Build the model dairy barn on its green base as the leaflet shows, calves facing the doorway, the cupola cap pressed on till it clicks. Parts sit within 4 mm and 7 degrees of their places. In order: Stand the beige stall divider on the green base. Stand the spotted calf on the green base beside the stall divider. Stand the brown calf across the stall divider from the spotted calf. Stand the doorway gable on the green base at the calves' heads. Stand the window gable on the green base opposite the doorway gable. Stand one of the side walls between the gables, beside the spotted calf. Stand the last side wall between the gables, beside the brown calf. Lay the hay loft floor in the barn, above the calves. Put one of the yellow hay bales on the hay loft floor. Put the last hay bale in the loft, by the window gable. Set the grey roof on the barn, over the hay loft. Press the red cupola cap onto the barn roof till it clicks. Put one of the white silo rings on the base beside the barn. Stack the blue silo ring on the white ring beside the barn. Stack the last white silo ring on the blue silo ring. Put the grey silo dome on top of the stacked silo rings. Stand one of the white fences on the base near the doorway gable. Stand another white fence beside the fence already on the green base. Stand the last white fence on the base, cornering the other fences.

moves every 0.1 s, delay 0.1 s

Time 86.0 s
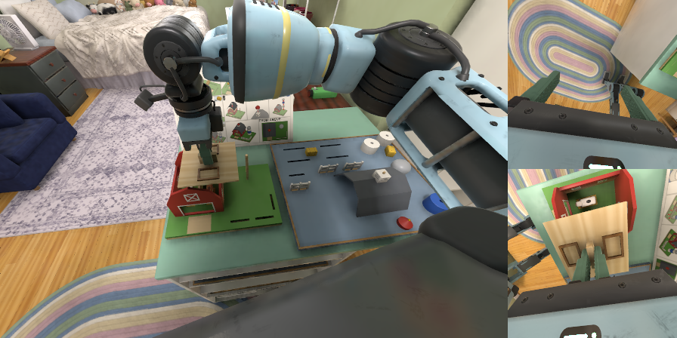C550 R470577320500600499485501599009e550528318 L383573265500600500595500531110e361532193 E482550

R472506505
R486510503
R496507502
hold
hold
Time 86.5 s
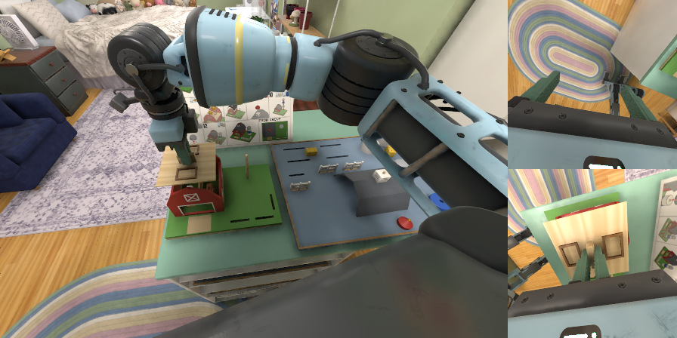C550 R460580322499600500485500599009e537530315 L383573265500600500595500531110e361532193 E482550

hold
R500501500
R501503500500501500500
R501504500
R500505500
R500506500
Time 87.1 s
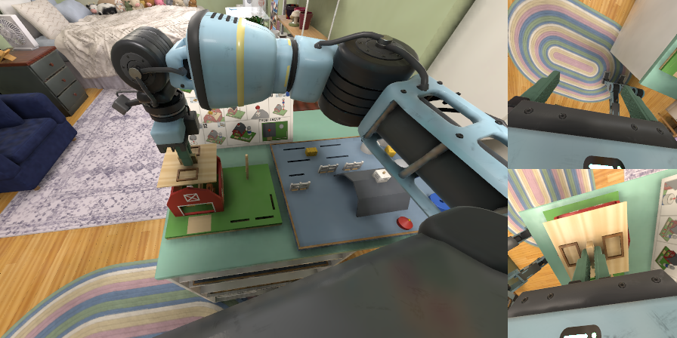C550 R460581322499600500486500599009e537531315 L383573265500600500595500531110e361532193 E482550

R500506500
R500505500
R500505500
R500504500
hold
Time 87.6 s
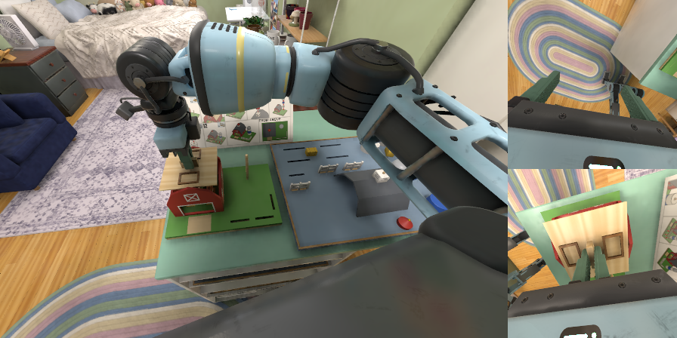C550 R460585322499600500486500599009e537532316 L383573265500600500595500531110e361532193 E482550

hold
hold
R501506500
R501514500
R500520500
R499523500499500499500
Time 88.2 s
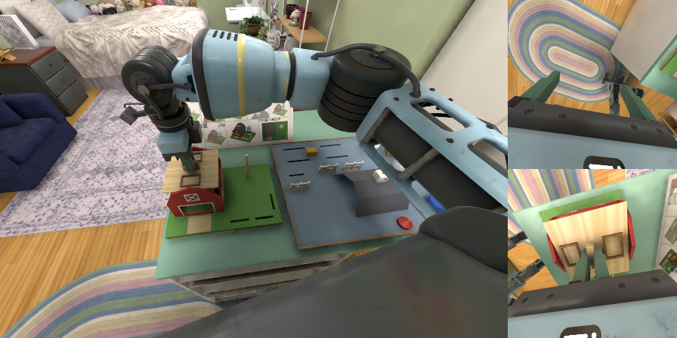C550 R460588322499600500486500599009e537534316 L383573265500600500595500531110e361532193 E482550

R500522500
R500517500
R500512500
R500507500
R500503500
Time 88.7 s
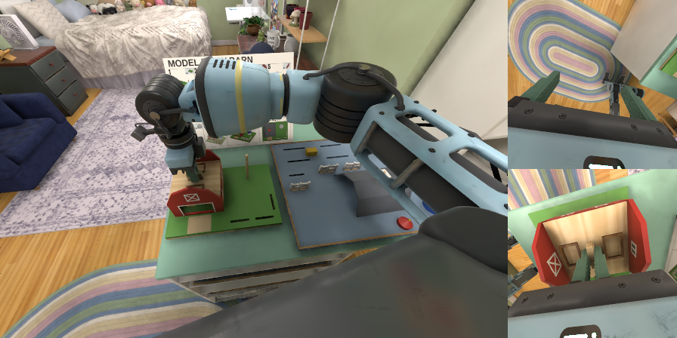C550 R460598322500600499486501599009e537540316 L383573265500600500595500531110e361532193 E482550

R501501500500500500500
hold
hold
R500501500500500500510
R500501500500500500509
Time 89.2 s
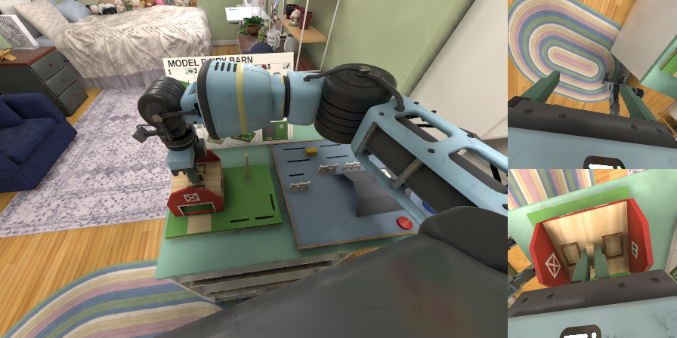C550 R460599322500600499486501599009e537540316 L383573265500600500595500531110e361532193 E482550

hold
hold
hold
hold
R500490500
R501479500
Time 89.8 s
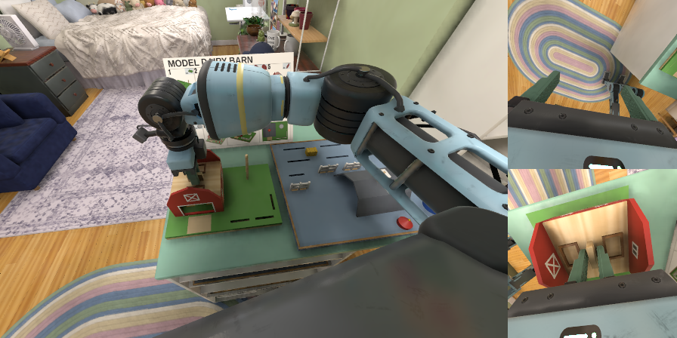C550 R460599322500600499486501599018e537540316 L383573265500600500595500531110e361532193 E482550

R506468501500501500500
R514464503e514477502
R528471508500502500500
R542483512500503500526
R549495513499503500500
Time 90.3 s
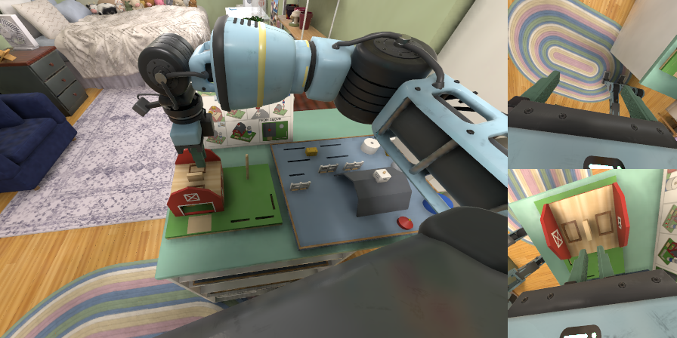C550 R467584324499600500488500599018e544531317 L383573265500600500595500531110e361532193 E482550

R551503513499504499500
R551507513500504499500
R551508514500503500500
R551508513500503500500
R550508513500504499500
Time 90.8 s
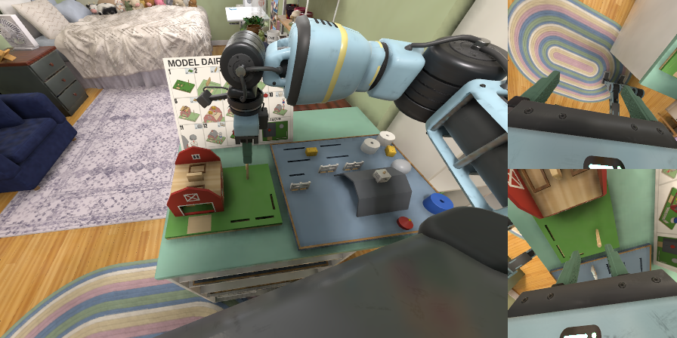C550 R497585332499600500495500600044e571532320 L383572265500600500595500531110e361532193 E482550

R550509513499504499500e544502490
R550509513499503500500e542502488
R551508513500503500500
R551509513500504500500
R551508513500504500500
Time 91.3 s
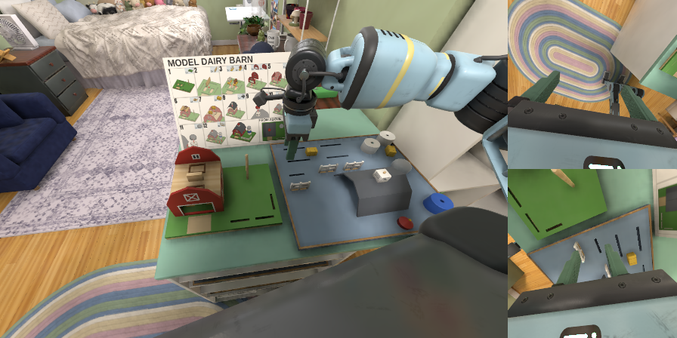C550 R522589339499600499501501600044e595535314 L383572265500600500595500531110e361532193 E482550

R551508513500504499500
R550508513500503499500
R550508513500503500500
R551508513500504500500
R551508513500504500500e524501480
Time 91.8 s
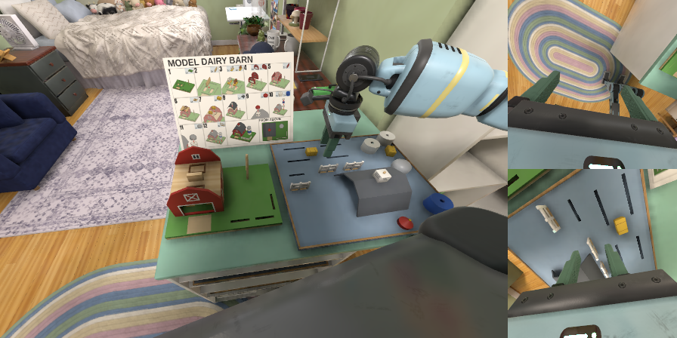C550 R553594347499600500508501600044e614539303 L383572265500600500595500531110e361532193 E482550

R551508513500503500500
R551508513500503499500
R550508513500504499500
R550508513500504500500
R551508513500504500500
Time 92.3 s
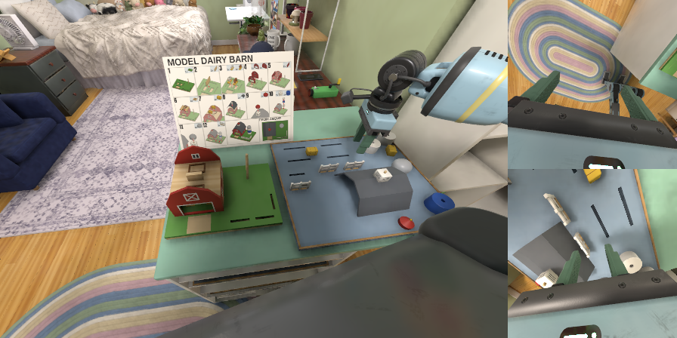C550 R581598354499600499515501599044e626540293 L384572265500600500595500531110e361532193 E482550

R551508513501503500500
R550509513501503500500e506500493
R550509513500504499500e503499495
R548509513500504499500e500500500
R543510511500503500500
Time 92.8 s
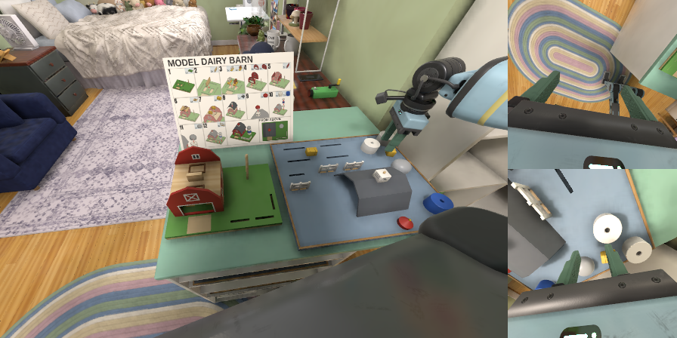C550 R609603362499600500522501598044e630542288 L383572265500600500595500531110e361532193 E482550

R530509508
R518507504500501499500
R508504502
hold
hold
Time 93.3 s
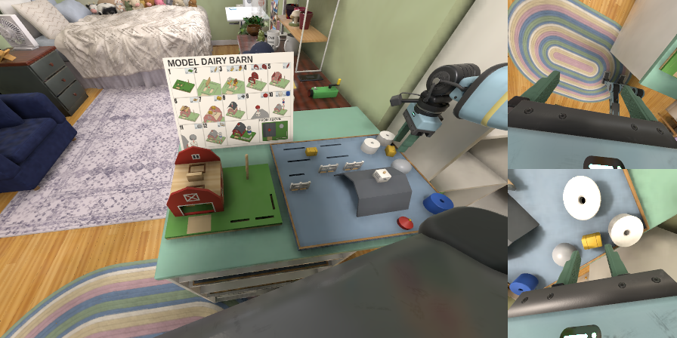C550 R621607365499600499525501597044e629543289 L383572265500600500595500531110e361532193 E482550

hold
R499505501501500500500
R498511502
R499515501
R500516501
R500513500
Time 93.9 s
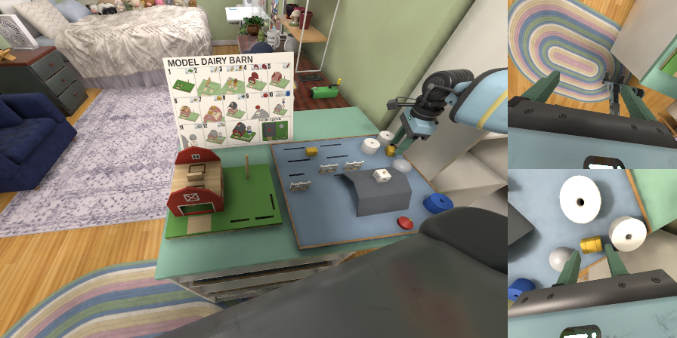C550 R620611366500600500525500597044e628544290 L383572265500600500595500531110e361532193 E482550

R499508500
hold
hold
R500500500501500499480
hold
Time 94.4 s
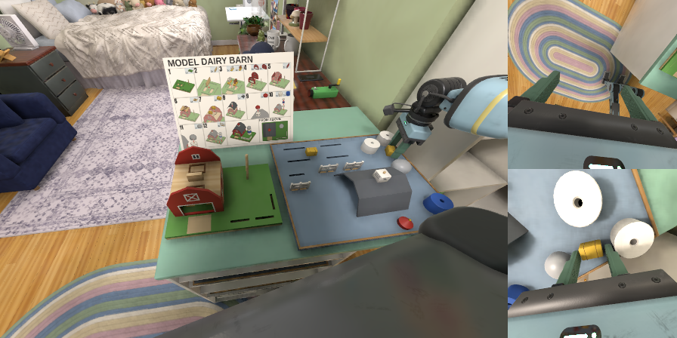C550 R620615366499600500525500597044e628545290 L383572265500600500595500531110e361532193 E482550

R500500500500500500500
hold
hold
hold
R500490500
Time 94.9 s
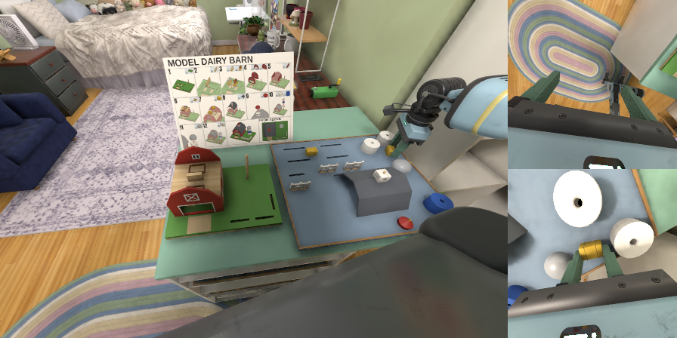C550 R620615366500600501525499597035e628545290 L383572265500600500595500531110e361532193 E482550

R499480499
R495476498500501500500
R488478496500503500500
R472482491500506500500
R457486486499509500500
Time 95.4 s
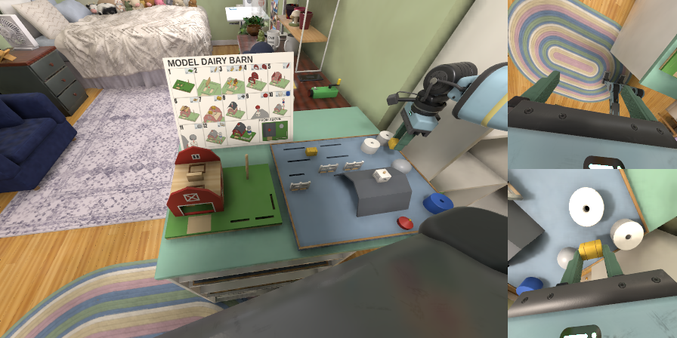C550 R616605364500600501528499596035e629543288 L383572265500600500595500531110e361532193 E482550

R450489483499510500500
R448491483500511500500
R448492483500511501500e496494506
R448492483499511501500
R448491483500511501500
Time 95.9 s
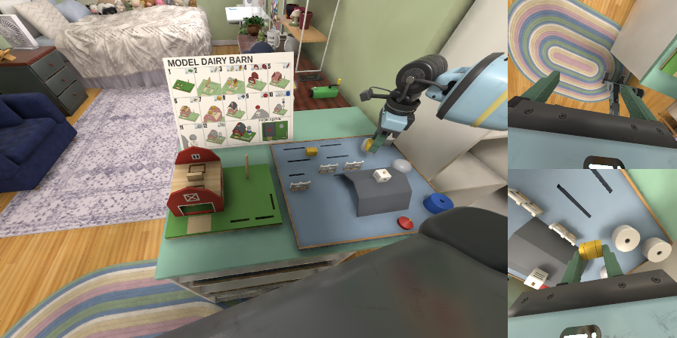C550 R588599355500600501546499589035e629541288 L383572265500600500595500531110e361532193 E482550

R448492483500511500500
R449492483500511500500
R448492483499512500500
R448491483499511500500e478494521
R448491483500511501500e476492521
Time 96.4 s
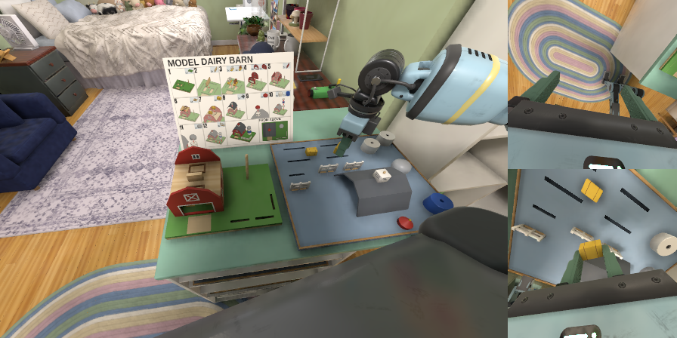C550 R560594345501600500564499577035e622540297 L383572265500600500595500531110e361532193 E482550

R448492483500511501500e474493521
R449493483500511500500e470494522
R448490483500511500500
R448491483500511501500
R448492483500511501500
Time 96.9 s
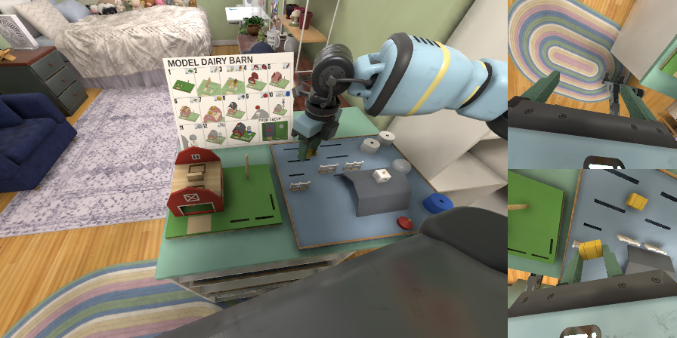C550 R531590335501600500579500562035e606536309 L383572265500600500595500531110e361532193 E482550

R448492483500512500500
R448492483500512500500e454490516
R449492482500511500500e455488512
R449491482500511501500
R448491483500511501500
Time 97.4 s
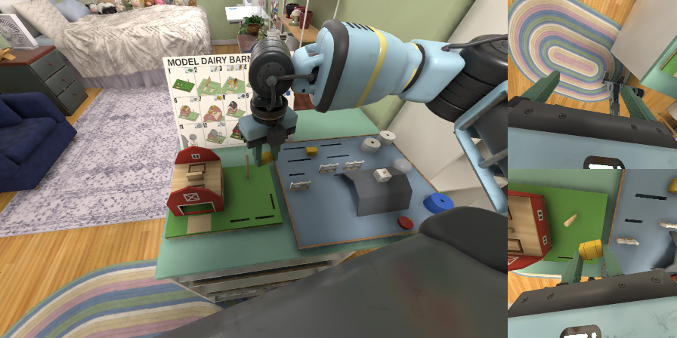C550 R503585325501600500590499543035e582532318 L383572265500600500595500531110e361532193 E482550

R448493483500511500500
R448491483501511500500
R448493482500511501500
R450496483500510501500
R455501485500509501500
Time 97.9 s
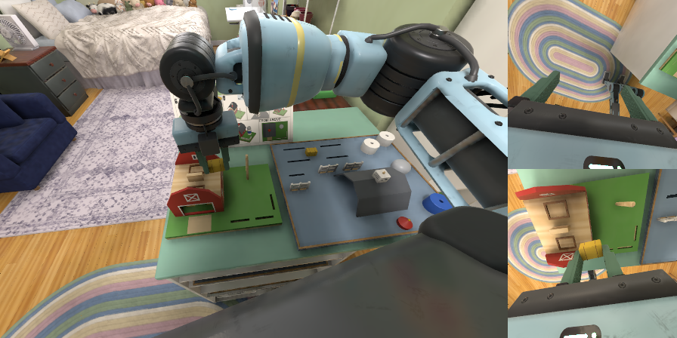C550 R475581315500600499597500523035e554529319 L383573265500600500595500531110e361532193 E482550

R462509487501508501500
R478522493501505500500e477507495
R492530498
R499528500
R501520500
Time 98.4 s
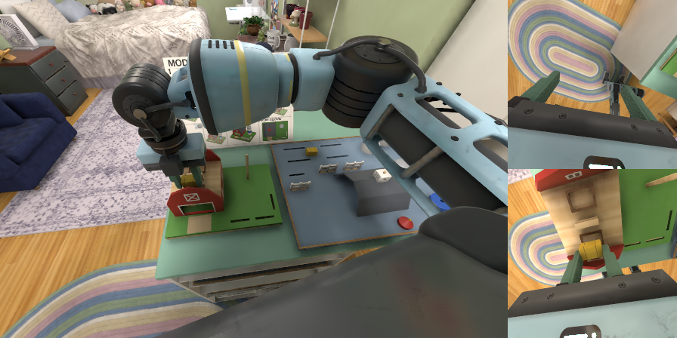C550 R461589311501600500599499514035e538531316 L384572265500600500595500531110e361532193 E482550

R500511500
hold
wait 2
R501501500
R502503500
R501505500
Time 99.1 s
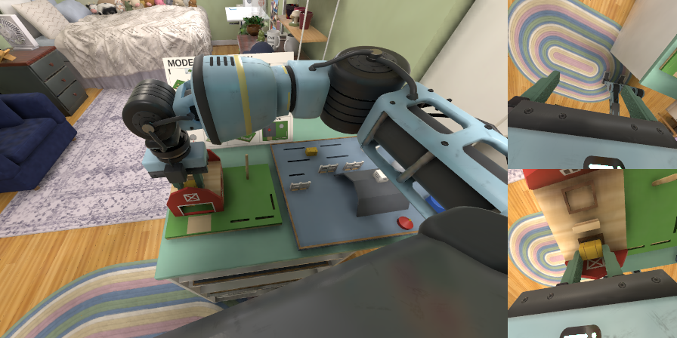C550 R461595311500600500599500514035e538535316 L383572265500600500595500531110e361532193 E482550

R501506500
R500506500
R500505500
R500503500
hold
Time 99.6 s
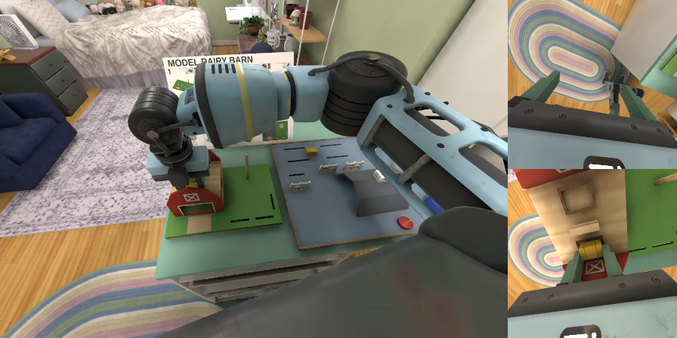C550 R462598311500600500599500514035e538536316 L383572265500600500595500531110e361532193 E482550

hold
R500501500500500500510
R500501500500500500507
hold
hold
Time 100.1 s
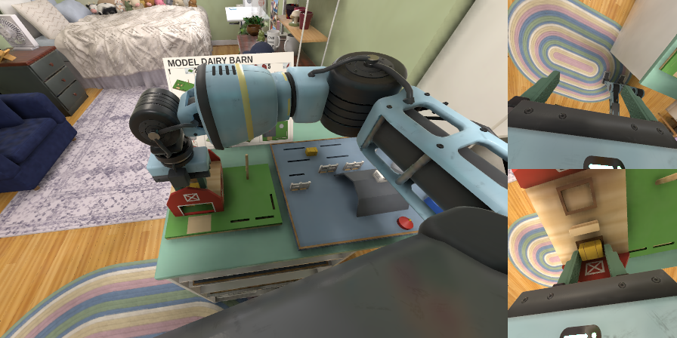C550 R462598311500600500599500514042e538536316 L383572265500600500595500531110e361532193 E482550

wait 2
R500490500
R500479500
R500470500
R502466501
R511472506
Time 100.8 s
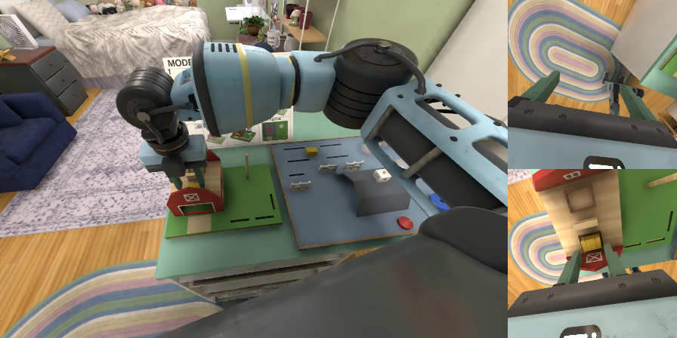C550 R462588311500600500599500514042e539532316 L383572265500600500595500531110e361532193 E482550

R522483513499500500506
R534493520
R542498526
R545502528
R545505527500501500500
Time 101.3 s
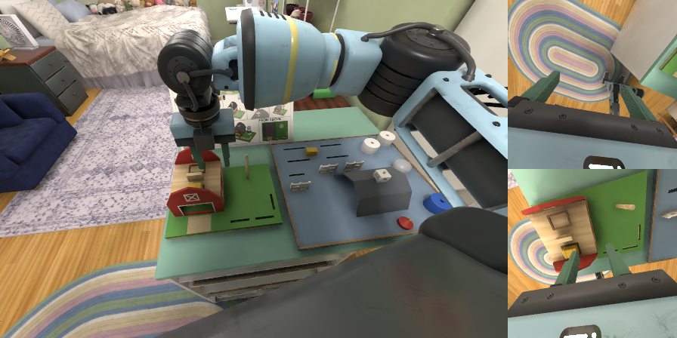C550 R478582321500600499599500514048e553529319 L383572265500600500595500531110e361532193 E482550

R546506527e543501501
R546506527
R545505527
R545505527
R546506527
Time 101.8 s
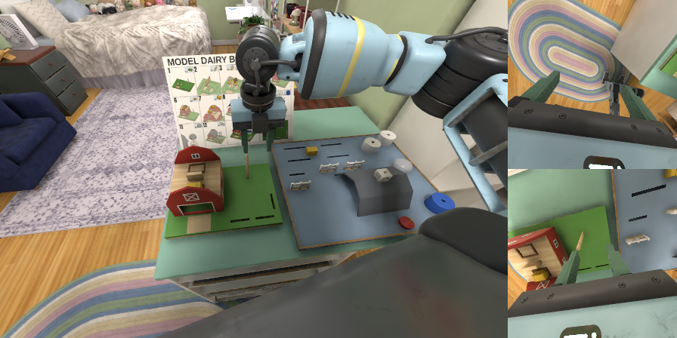C550 R503584336499600499599501513048e576530319 L384571265500600500595500531110e361532193 E482550

R546506527
R545506527
R545506527e528503490
R545506527e525502490
R545508527e523504490
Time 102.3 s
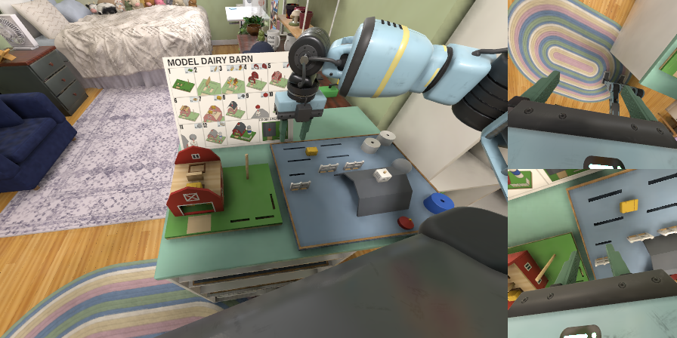C550 R528588351499600500599501513048e594534314 L383572265500600500595500531110e361532193 E482550

R543517525
R539523523
R529533517
R517537511
R508531506
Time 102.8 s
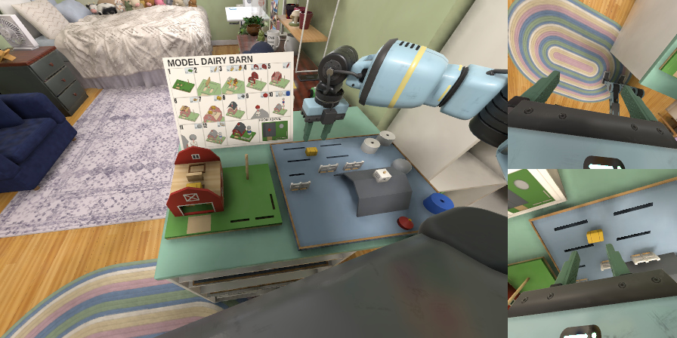C550 R547600363499600499599501513048e603539310 L383572265500600500595500531110e361532193 E482550

R503520502
R500510500
hold
hold
hold
R499503500500502500500
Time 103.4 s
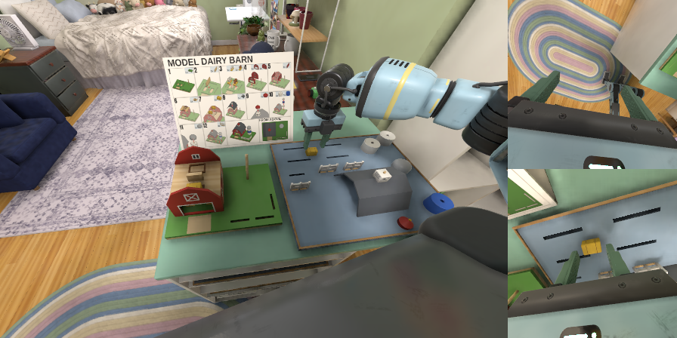C550 R549608364500600500599500513048e603543310 L383572265500600500595500531110e361532193 E482550

R499508501500503500500
R499513501500502500500
R500515500
R500512499
R500507500
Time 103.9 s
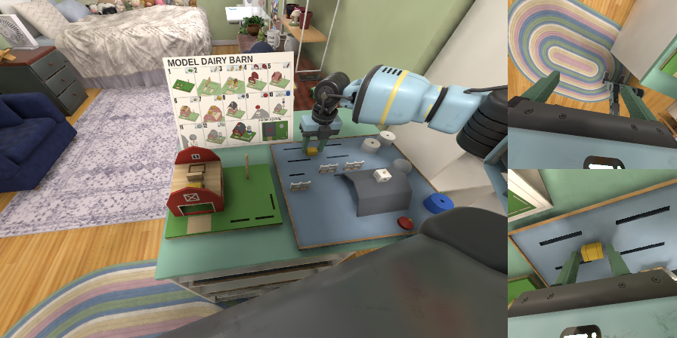C550 R548614364499600500599501510048e603545311 L383572265500600500595500531110e361532193 E482550

R500503500
R500501500
hold
R500500500500500500476
hold
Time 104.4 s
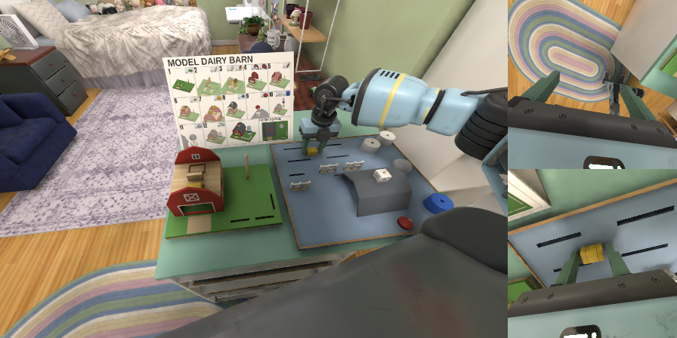C550 R548615364499600500599501510045e602546311 L383572265500600500595500531110e361532193 E482550

hold
hold
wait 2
R498493499
R493486498
R479481493e491489505
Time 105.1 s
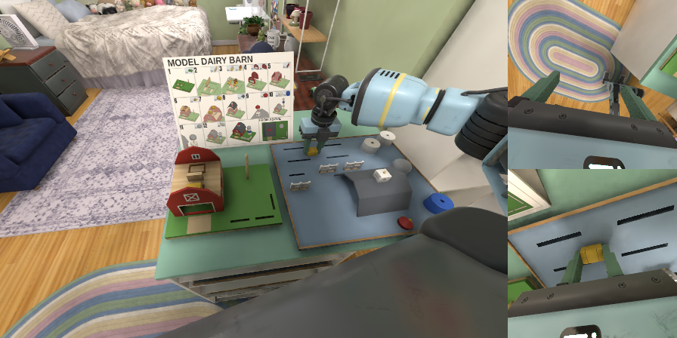C550 R548614364499600500599501510035e602546311 L383572265500600500595500531110e361532193 E482550

R465479488
R458478485
R456479484
R455480484500499500500
R454480483
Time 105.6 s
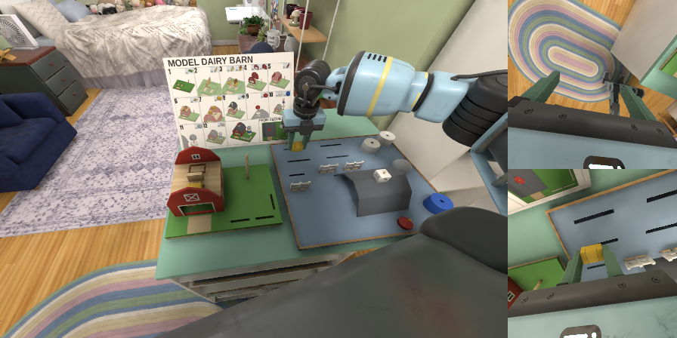C550 R530603358500600500599500510035e594541315 L383572265500600500595500531110e361532193 E482550

R454481483e469489509
R454481484500499501500e467488508
R454481484e466488506
R454480484e463489505
R455481484500499500500
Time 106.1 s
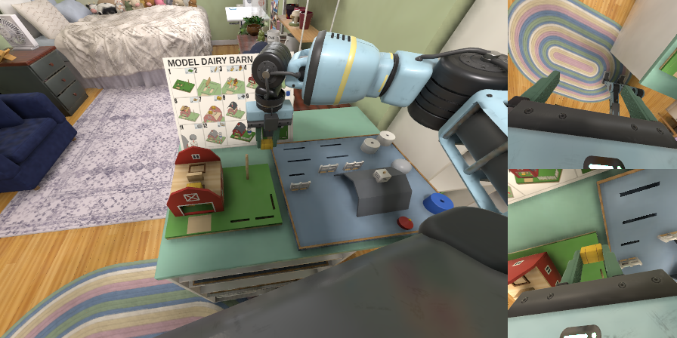C550 R507593349499600500599501512035e577535319 L383572265500600500595500531110e361532193 E482550

R454481483
R454480483
R455482484
R454484484500499500500
R453489483
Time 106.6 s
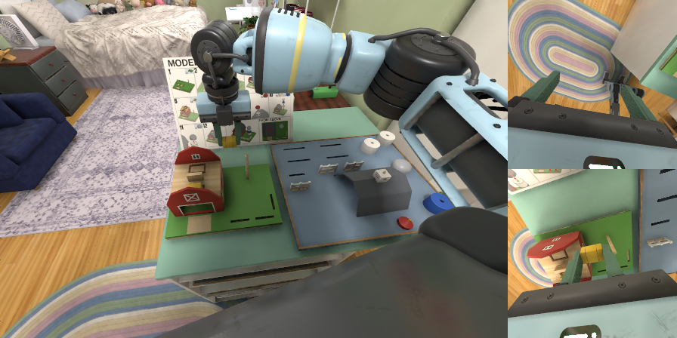C550 R480582339499600500599501513035e555530319 L383572265500600500595500531110e361532193 E482550

R457500484
R464512487
R478527492
R490536497500499500500
R497531500
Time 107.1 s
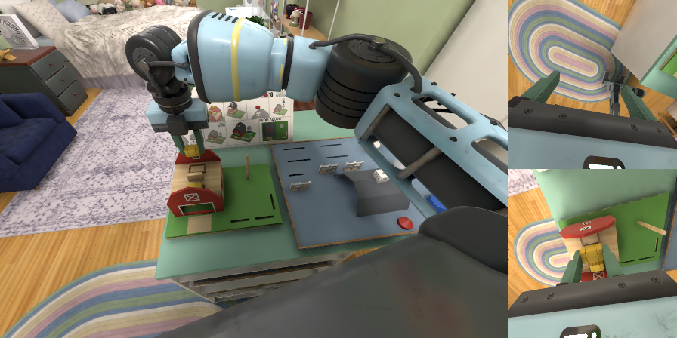C550 R460585331500600499599500514035e535532315 L383572265500600500595500531110e361532193 E482550

R499520500
R500510500
hold
hold
hold
R501502500
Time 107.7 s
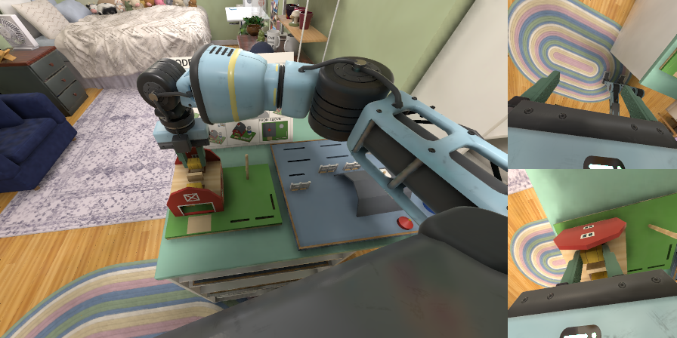C550 R458595331500600499599500514035e534537315 L383572265500600500595500531110e361532193 E482550

R500504500
R500506500
R500506500
R500506500
R500505500
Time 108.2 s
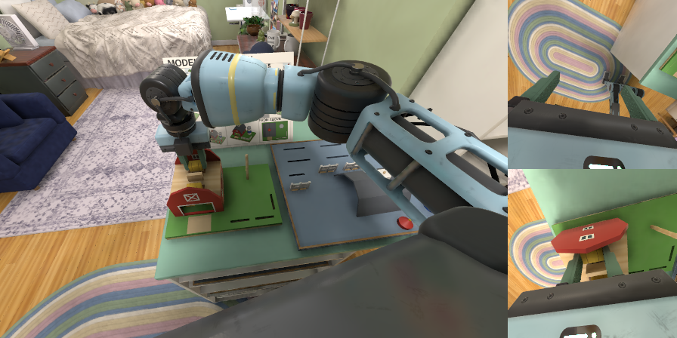C550 R459597331500600499599500514035e534538315 L383572265500600500595500531110e361532193 E482550

hold
R500501500
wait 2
R500501500500500500510
R500501500500500500507
hold
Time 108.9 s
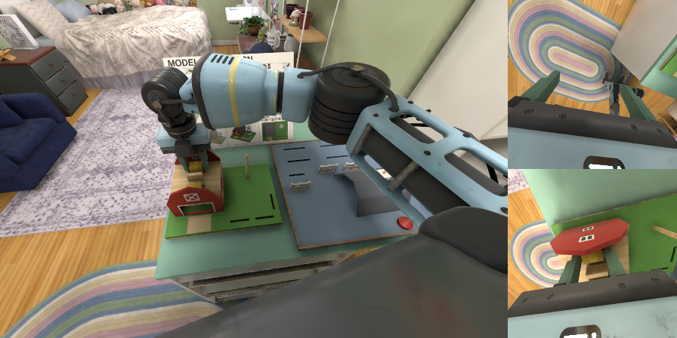C550 R459598331500600499599500514045e534539315 L383572265500600500595500531110e361532193 E482550

hold
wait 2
R500490500
R502479500
R510472500
R521472499
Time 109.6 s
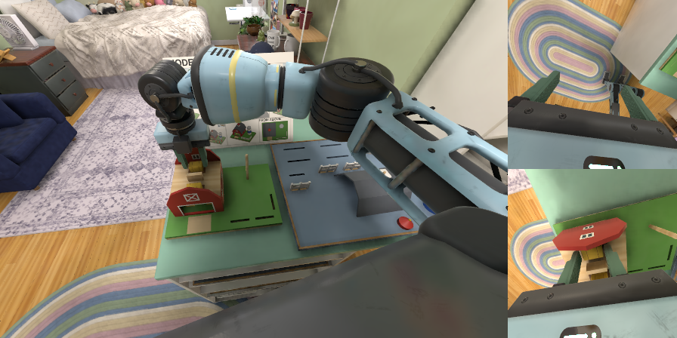C550 R459594331500600499599500514042e534537315 L383572265500600500595500531110e361532193 E482550

R535479498
R547489497e549488509
R553496497e555492507
R554500497
R555504497
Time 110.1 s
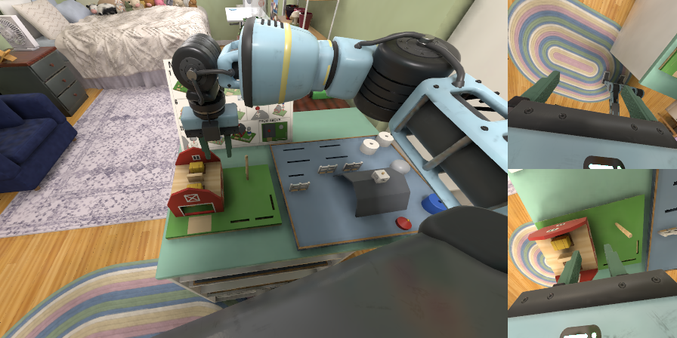C550 R479585331499600500599501514042e556531320 L383573265500600500595500531110e361532193 E482550

R554502497
R555503497
R555503497
R555502497499499500500
R554502497
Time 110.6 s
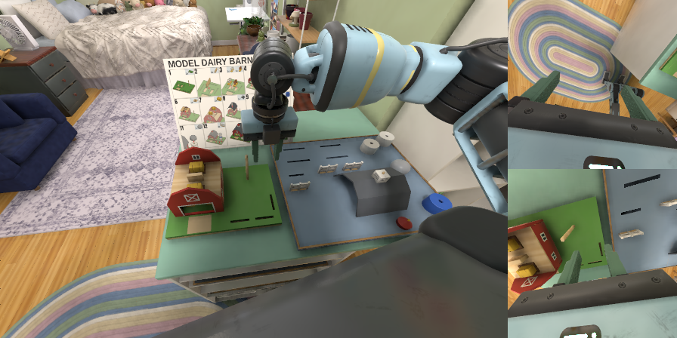C550 R509586329499600500599501514042e586533317 L383573265500600500595500531110e361532193 E482550

R554503497
R554503497
R554503497e544502472
R554503496
R553502496
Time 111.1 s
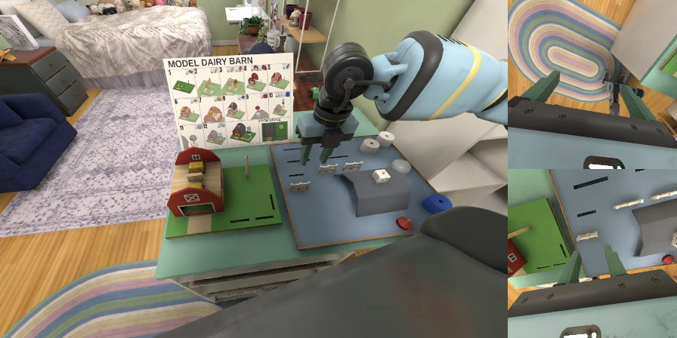C550 R539587328499600500599501515042e613535304 L383573265500600500595500531110e361532193 E482550

R554502497
R554503497
R553503497
R551503497500499500500
R547504497
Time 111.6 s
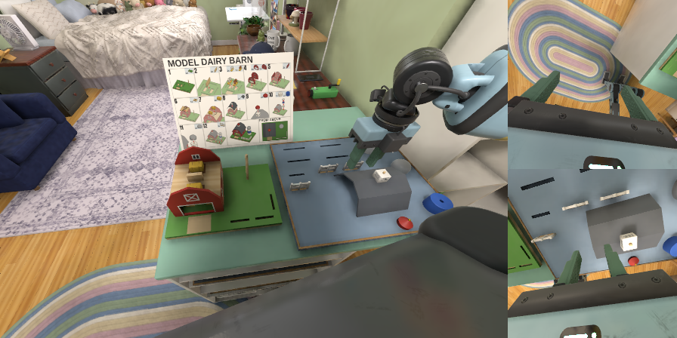C550 R569588326499600500599501515042e633539283 L383572265500600500595500531110e361532193 E482550

R535506498
R521506499
R509504500
hold
hold
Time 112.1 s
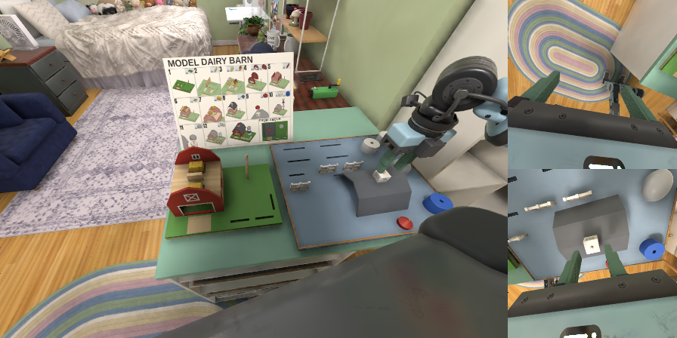C550 R585591325499600500599501516042e640542271 L383573265500600500595500531110e361532193 E482550

hold
R499505501500500499500
R499512502500499499500
R499517501
R500518500
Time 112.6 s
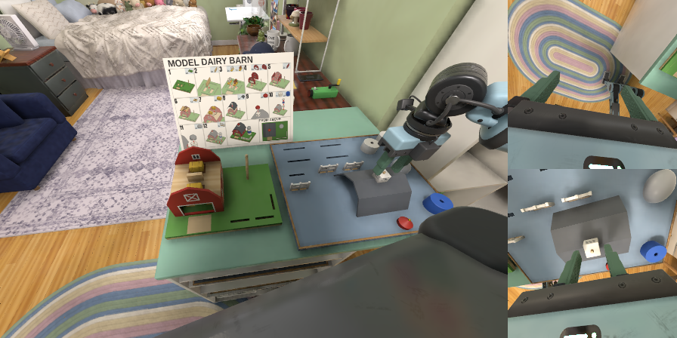C550 R585594326500600500599500517042e640542272 L383573265500600500595500531110e361532193 E482550

R500513500
R500508500
R500504500
hold
hold
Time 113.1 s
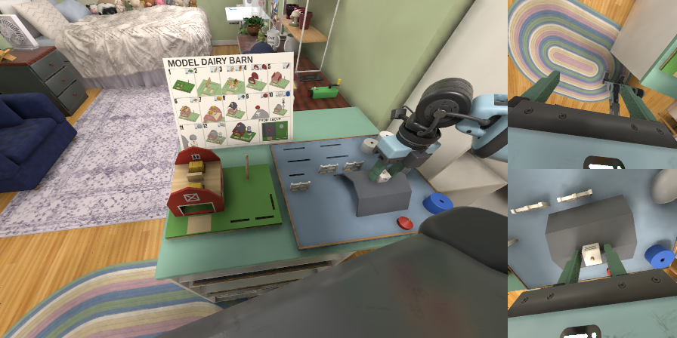C550 R584600326500600500599500517042e640543272 L383573265500600500595500531110e361532193 E482550

R500500500500500500474
hold
hold
hold
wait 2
R500490500
